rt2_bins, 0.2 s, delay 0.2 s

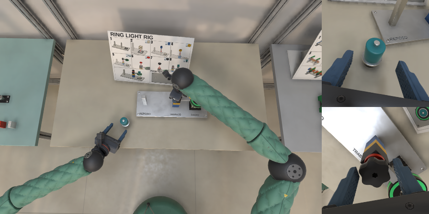R 892 -49 170, 0 -1 -100, 89 -46 0, 56. L 725 244 97, 76 -34 -55, -40 -92 1, 70. Base. Camera 587 29 1106, 25 0 -97, 4 -100 1

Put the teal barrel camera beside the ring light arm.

0 128 128 128 128 128 211 126 128 128 128 128 128 128 94 128 128 128
